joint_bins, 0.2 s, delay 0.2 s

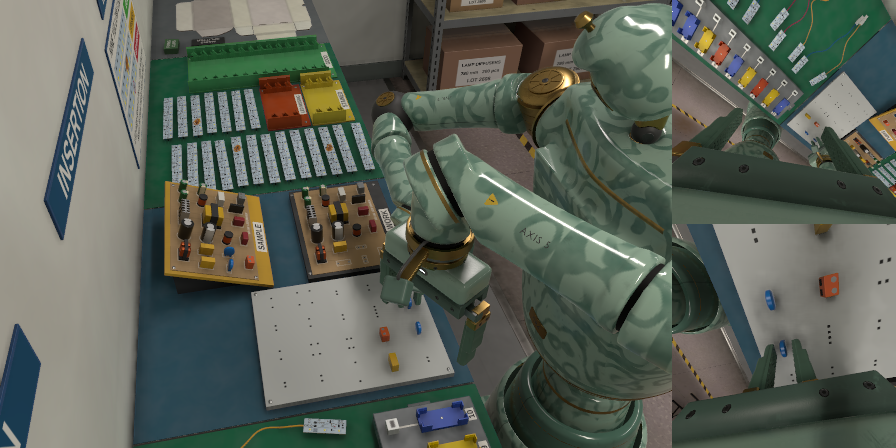R joints 74 43 -92 130 97 -106 32, 342 -145 21, 0 0 -100, 100 0 0, 23. L joints 147 36 -113 104 162 -108 124, 437 165 359, 0 0 -100, 50 -87 0, 110. Torso joints 278. Base. Camera 627 589 931, -14 -72 -68, -98 20 -1

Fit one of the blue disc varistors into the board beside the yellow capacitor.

128 128 128 128 128 128 128 0 128 128 128 128 128 128 128 255 128 128 128 128
